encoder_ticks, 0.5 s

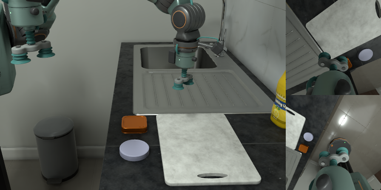R joints 147 -13 44 68 54 -72 -9, 533 24 1164, 0 0 -100, 0 -100 0, 40. L joints 134 2 -36 84 -38 -49 2, 577 429 997, -1 0 -100, 0 -100 0, 40. Torso joints 622. Camera 1021 -206 1325, -62 66 -42, 73 69 0
3715,1903,2554,2823,2665,1232,1947,40,3573,2074,1635,3009,1621,1491,2066,40,622

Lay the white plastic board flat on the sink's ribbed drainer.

3716,1903,2554,2824,2665,1231,1947,40,3405,2115,1759,2770,1673,1447,2155,40,622
